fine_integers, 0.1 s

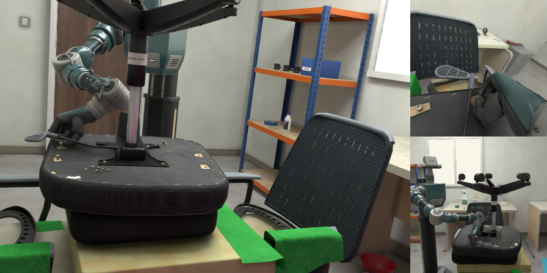R 605 65 821, 42 -2 -91, 12 -99 8, 0, tips 17 36 105, 19 56 108, 7 44 74, -10 41 67, -22 40 60. Camera 1526 888 1144, -91 -37 -21, -40 91 11
60512,6518,82089,30088,2162,6619,0,1726,3570,10531,1873,5582,10759,675,4397,7362,-1014,4066,6651,-2190,3975,5971

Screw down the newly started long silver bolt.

60501,6530,82112,30088,2153,6619,432,1829,3260,10534,1821,6098,10760,672,4395,7370,-1017,4071,6581,-2170,3977,5976
